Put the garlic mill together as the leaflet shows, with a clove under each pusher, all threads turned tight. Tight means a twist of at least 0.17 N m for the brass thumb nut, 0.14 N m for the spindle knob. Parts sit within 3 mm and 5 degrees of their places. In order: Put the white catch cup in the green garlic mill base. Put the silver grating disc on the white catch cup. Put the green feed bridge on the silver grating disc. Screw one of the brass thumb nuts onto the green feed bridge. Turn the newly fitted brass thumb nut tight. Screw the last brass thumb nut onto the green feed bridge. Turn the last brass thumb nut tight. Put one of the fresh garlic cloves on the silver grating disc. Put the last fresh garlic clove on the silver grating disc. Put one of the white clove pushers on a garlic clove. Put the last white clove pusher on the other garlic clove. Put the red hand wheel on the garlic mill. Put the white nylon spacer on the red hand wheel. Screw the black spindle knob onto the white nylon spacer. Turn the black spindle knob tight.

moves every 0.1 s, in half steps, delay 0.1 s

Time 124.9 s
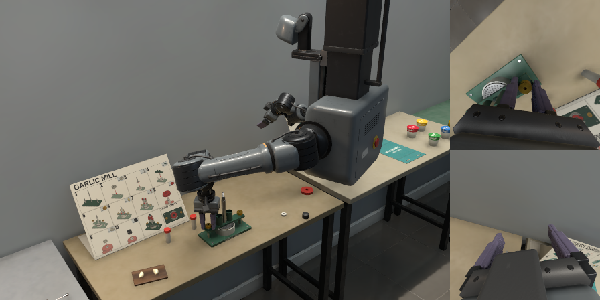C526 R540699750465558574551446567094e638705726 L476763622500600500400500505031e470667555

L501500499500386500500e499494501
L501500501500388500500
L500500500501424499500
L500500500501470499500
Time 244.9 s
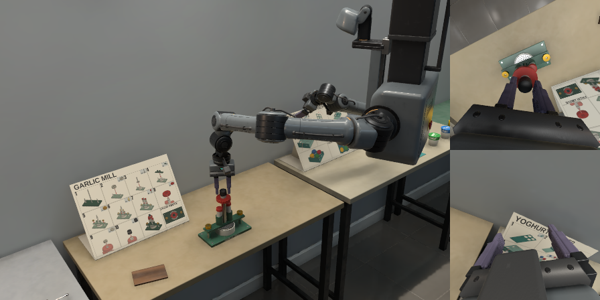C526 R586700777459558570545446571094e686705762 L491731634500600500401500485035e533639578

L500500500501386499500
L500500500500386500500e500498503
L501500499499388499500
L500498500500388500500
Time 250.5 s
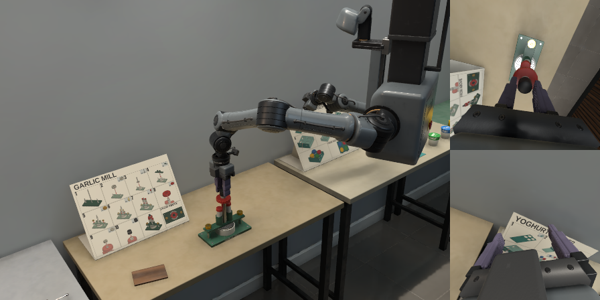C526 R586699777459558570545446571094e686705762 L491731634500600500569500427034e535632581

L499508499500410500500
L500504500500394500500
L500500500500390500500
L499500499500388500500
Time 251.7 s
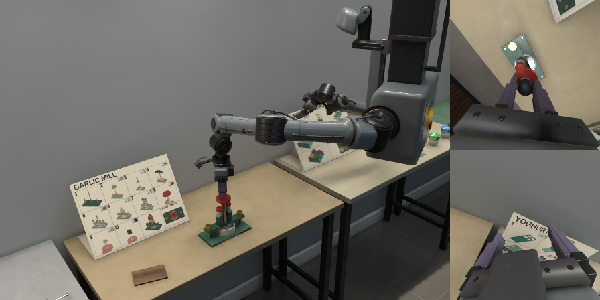C526 R586699777459558570545446571094e686705762 L491732634500600500495500600034e533641577

L501502499500388500500
L500498500500388500500e500500500
L500502500500388500500e500500500
L500498503500388500500e500500500
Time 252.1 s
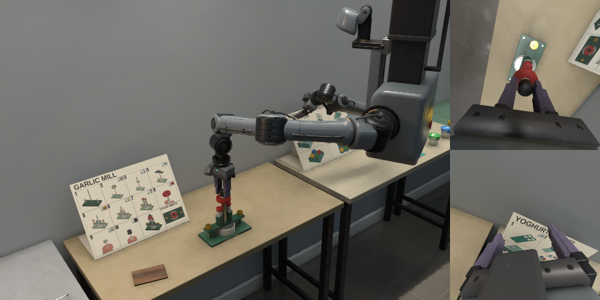C526 R586699777459558570545446571094e686705762 L491732633500600500421500561034e533641577

L500500500501388499500e500498500
L500500500500386500500e501494499
L500500500500388500500e500498503
L500500500501388499500
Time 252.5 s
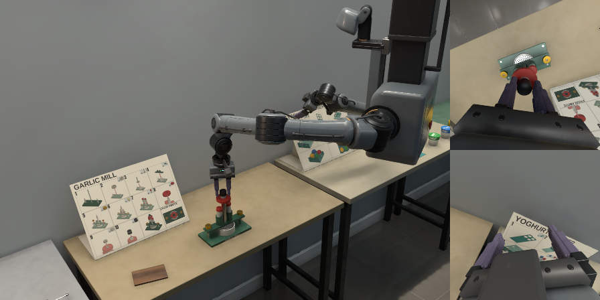C526 R586700777459558570545446571094e686705762 L491732634499600500402499479034e533641577

L500500500501388499500e500500500
L501502499500388500500
L500498500500388500500e500496503
L500500500501392499500
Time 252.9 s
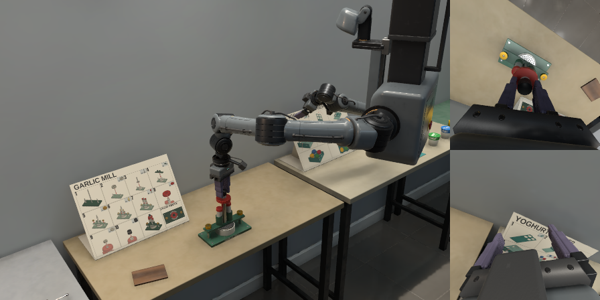C526 R586699777459558570545446571094e686705762 L491733634499600500452500412034e533641577

L499498501500430500500
L501502499499474499500
hold
hold
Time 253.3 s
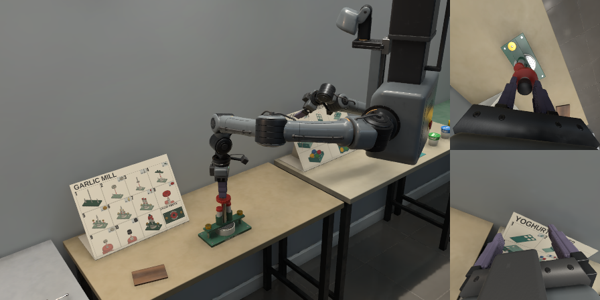C526 R586700777459558570545446571094e686705762 L491732634500600500493500400034e533642577

L499500499500502500466
hold
L500500500
hold
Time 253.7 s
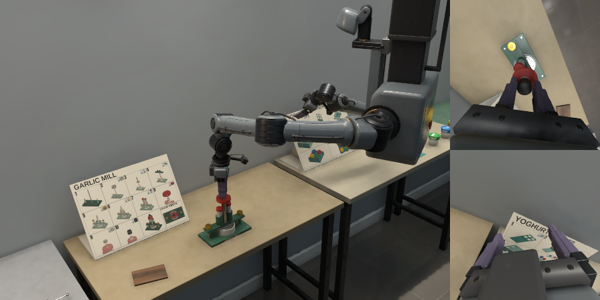C526 R586699777459558570545446571094e686705762 L491732634500600500492500400028e533642577

hold
hold
L500500500500502500500e501492499
L500498500500530500500e501486504
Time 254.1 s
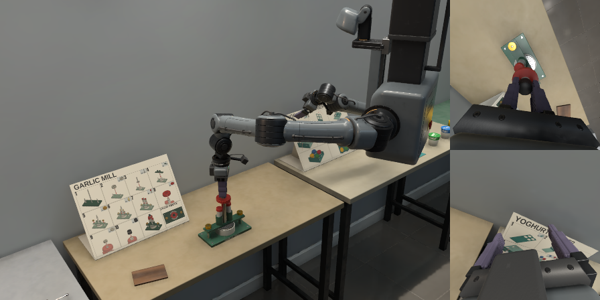C526 R586699777459558570545446571094e686705762 L491732634500600500491500400027e533642577

L500496500500566500500
L500496500500592500500
L500496500500606500500
L500496500501612501500e504474504
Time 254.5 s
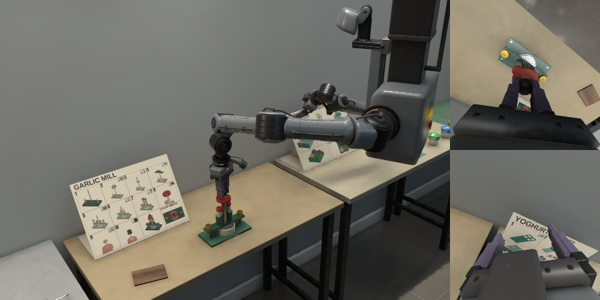C526 R586699777459558570545446571094e686705762 L491732634500600500433500426026e533639578

L499496499501612501500
L499496499499612501500
L499496499499612501500e501492501
L499496499500614500500
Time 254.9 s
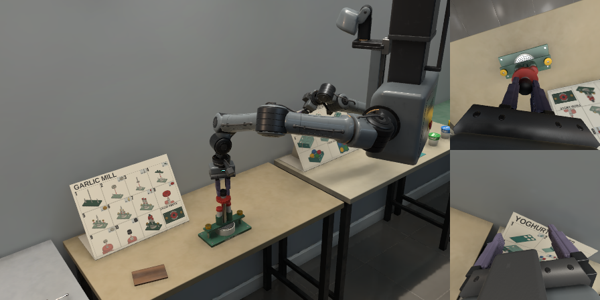C526 R586699777459558570545446571094e686705762 L491732634500600500400500492026e534635580

L499496499499614501500e501496499
L499496499500612503500
L499496499501612501500e500500497
L497496500501612501500e499506496
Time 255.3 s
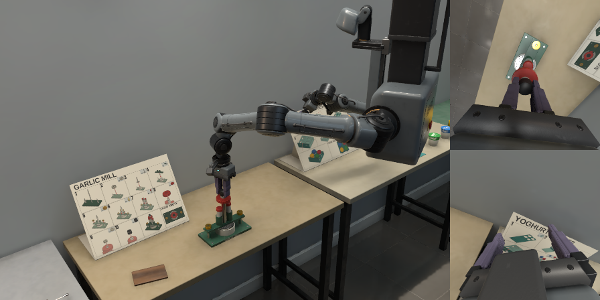C526 R586699777459558570545446571094e686705762 L491732634500600500429500570026e534634580

L497496500501612501500
L497496500501614501500e500500497
L497496500501614501500
L497496500501612501500e500502497
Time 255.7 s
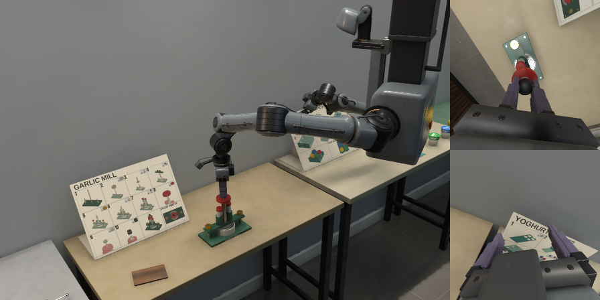C526 R586700777459558570545446571094e686705762 L491733634500600500507500600026e534635580

L497496500501612501500
L497496500501612501500e500500497
L497496500501614501500
L497496500501614501500e500500494
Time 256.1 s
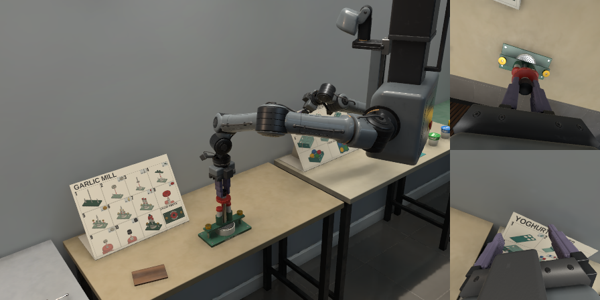C526 R586699777459558570545446571094e686706762 L491733634500600500580500560026e534635580

L499496501501614501500
L499496501500612500500e500502497
L499496501500612500500
L499496501501612501500e500498497
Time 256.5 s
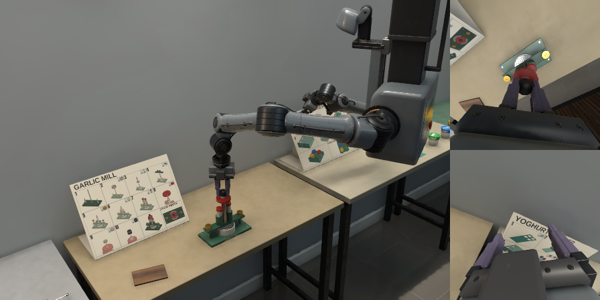C526 R586700777459558570545446571094e686705762 L491733634500600500597500477026e534635580

L499496501500608500500
L499496501500570500500
L499496501501526501500
hold
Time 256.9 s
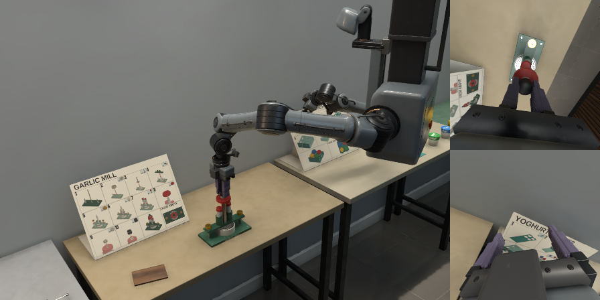C526 R586700777459558570545446571094e686705762 L491733634500600500565500424026e534634580

hold
L499500501500500500500
hold
hold
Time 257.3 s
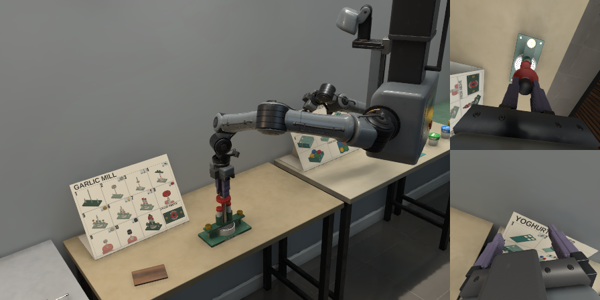C526 R586700777459558570545446571094e686705762 L491733634500600500564500424026e534634581

hold
hold
hold
hold
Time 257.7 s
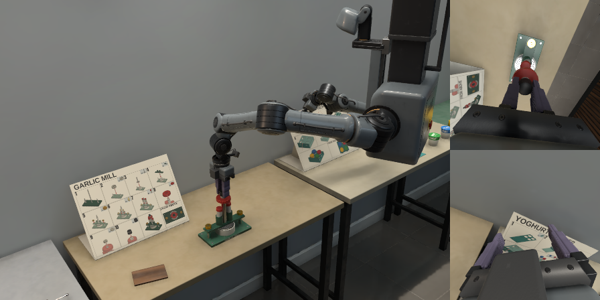C526 R586700777459558570545446571094e686705762 L491733634500600500564500424026e534634581

hold
L499500501500500500510
L499500501500500500508
hold
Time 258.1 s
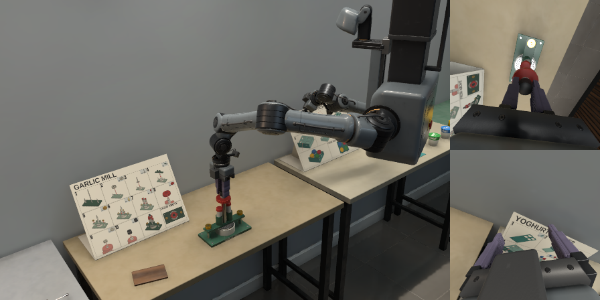C526 R586700777459558570545446571094e686705762 L491733634500600500564500423026e534634581

hold
hold
hold
L501500499500494500500
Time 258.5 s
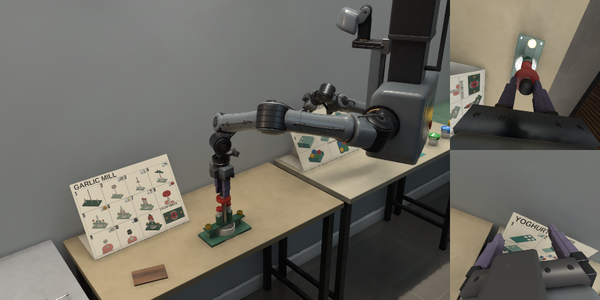C526 R586699777459558570545446571094e686705762 L491732634500600500564500423034e534634581

L501496499500464500500
L501492499500430500500
L500494500500408500500
L500500500500400500500
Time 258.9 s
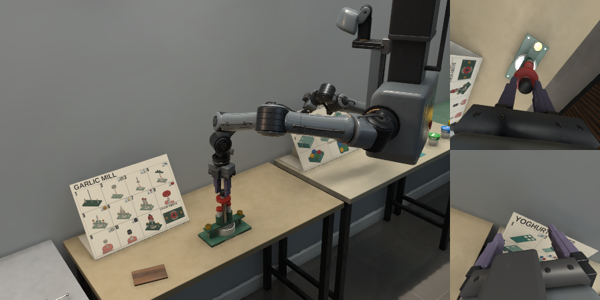C526 R586699777459558570545446571094e686705762 L491731634500600500588500452034e534635580

L500502500500396500500
L500500500500396500500
L500500500500396500500
L500500500500396500500e500500500
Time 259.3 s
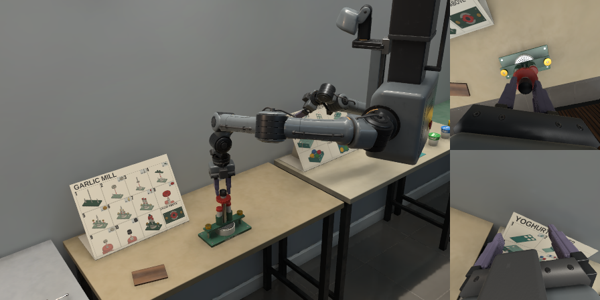C526 R586699777459558570545446571094e686705762 L491731634500600500596500529034e533639578

L500500500500396500500
L500500500500396500500e500500500
L501502499500396500500e500498503
L500498500500396500500
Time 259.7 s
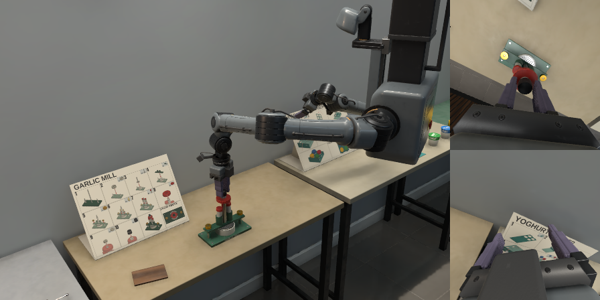C526 R586699777459558570545446571094e686705762 L491732634500600500546500589034e533640578

L500498500500394500500e501494499
L500500500500394500500
L499500501500396500500e500500500
L500502500500396500500e500498500
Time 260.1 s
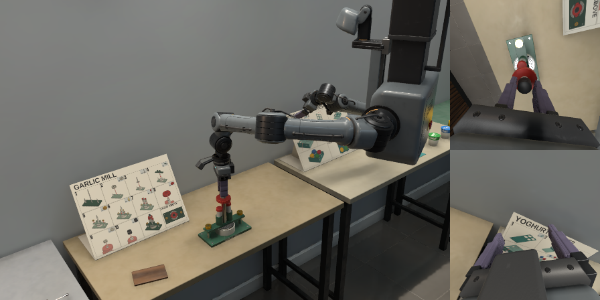C526 R586699777459558570545446571094e686705762 L491731634500600500468500595034e533640578

L500500500500396500500
L500500500500396500500e500498503
L501500499500396500500
L500498500500402500500e501492501
